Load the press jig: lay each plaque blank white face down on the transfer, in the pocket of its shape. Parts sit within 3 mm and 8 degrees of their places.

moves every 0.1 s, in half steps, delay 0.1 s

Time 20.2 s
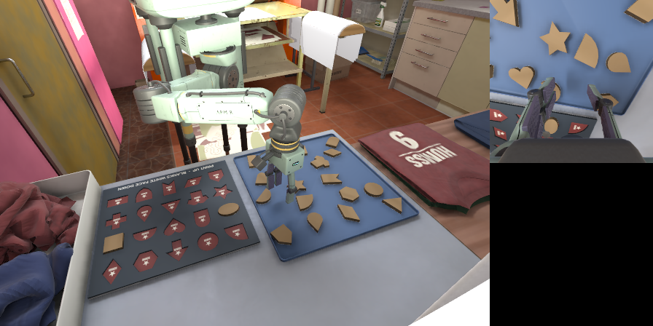C540 R526622365500600501553501415056e443573399

R621500517498480499500e601496472
R621500517500480500500e604498479
R621500517500480500500e610500485
R621502517499480497500e610502492
R619504516499482497500e608506500
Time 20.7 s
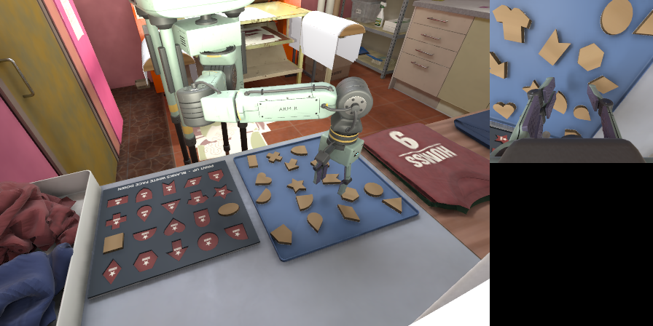C540 R559622370499600501568501427056e473573394

R619506516498482499500e612508508
R607512513498482499500e604504514
R592518511498484499500
R560520506
R529522502499496497500
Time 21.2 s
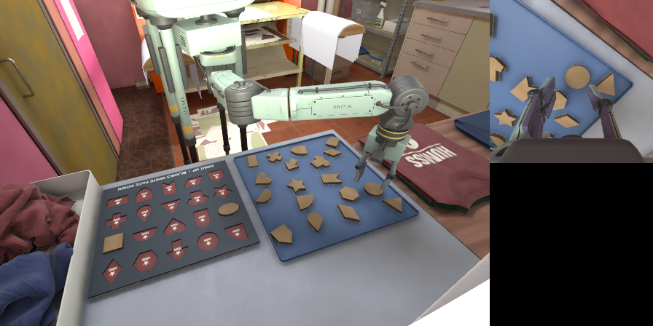C540 R586625374499600500578501437056e500575397

R508516498
hold
hold
hold
R498512499
R501522498
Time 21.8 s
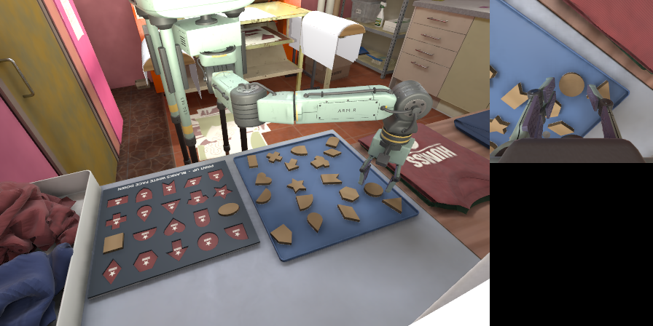C540 R587627373500600500578500438056e500577397

R501522498
R500514500500498500486
R500508500
R500502500
hold
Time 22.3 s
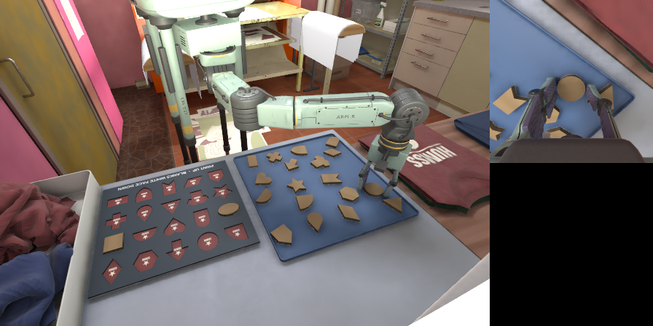C540 R587632373500600500579500438049e500579397

hold
hold
R500498500500500500493
R500484500500500500504
R497470501
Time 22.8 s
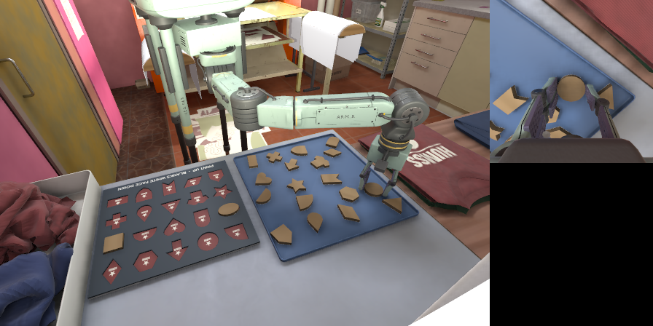C540 R587630373500600500579500438048e500578397

R492468498e495480501
R481472493499502502500e484478500
R453476485500504500500e457484490
R423480477500504500500e428492484
R399486466500504500500e406492485
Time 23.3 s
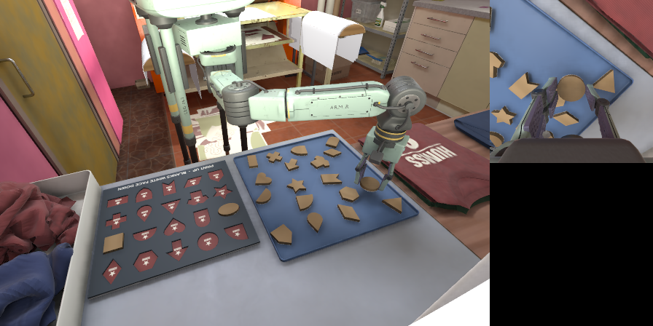C540 R577623370500600499577499436048e490574395

R386490461502506501500e396492490
R379496460502506501500e395498495
R378500461502506501500e397504500
R381500461502506501500e402502508
R383500462502506501500e407500514
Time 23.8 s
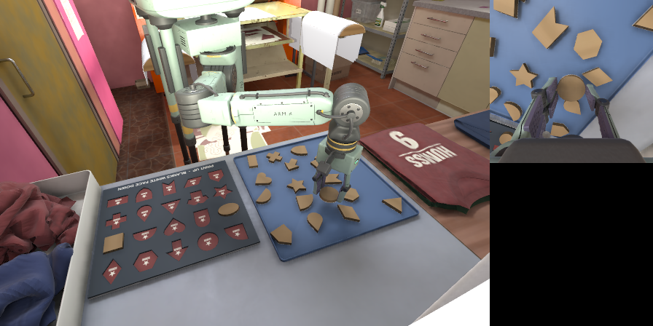C540 R544622359501600500574499432048e462573394

R380500460499506502500
R379500460499506502500
R378500461502508501500e419504526
R380500462502508501500e427500528
R378500461499506502500e430504530
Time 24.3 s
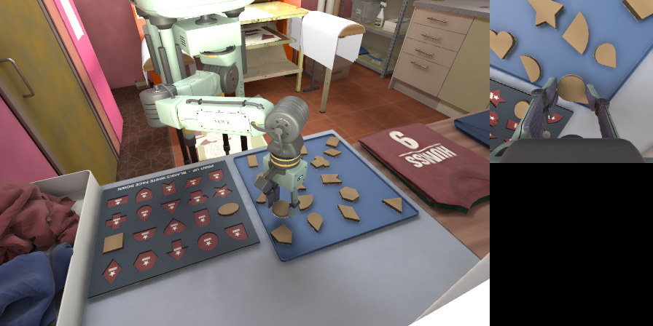C540 R511622348500600500569500428048e438575401

R379500460500506500500e436502532
R381502461500506500500
R385506463499506502500
R395514464499506502500e464508520
R410518471e470506519
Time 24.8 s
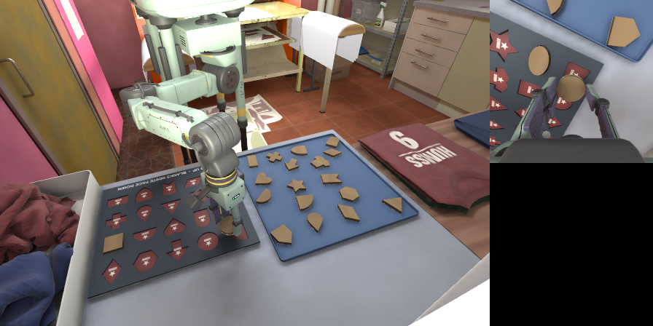C540 R479623338501600500565500424048e424577408

R443522482499502502500
R470522491499502502500
R490514497
hold
hold
